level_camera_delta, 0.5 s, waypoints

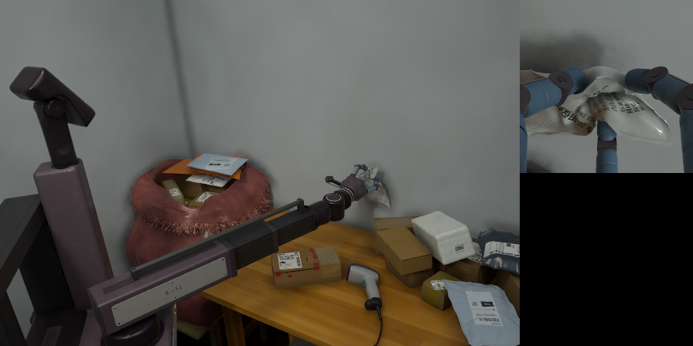R 309 726 1535, 59 -2 81, 57 -70 -43, 39, tips 0 -28 148, 22 13 147, -26 16 148. Camera 989, -4 40 91, 100 10 0

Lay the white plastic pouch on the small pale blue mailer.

R500372500500500500485t500505498i497498499m506496499
